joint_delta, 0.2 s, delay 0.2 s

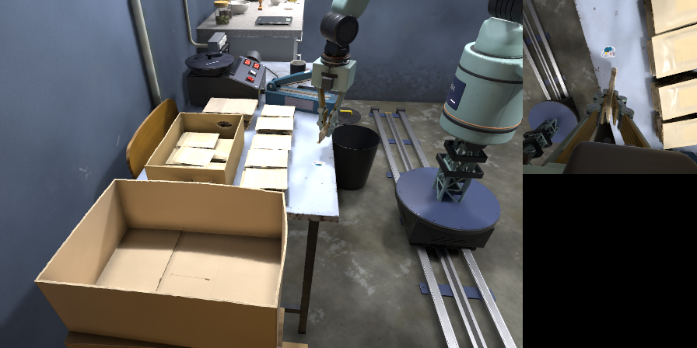R joints -29 48 109 0 23 -39, 681 357 817, 0 0 -100, 93 -37 0, 11. Torso joints 143. Base. Camera 777 1414 1409, 11 -79 -61, -99 -12 -2

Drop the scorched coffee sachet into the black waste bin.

R497495518502490556499 B500500500
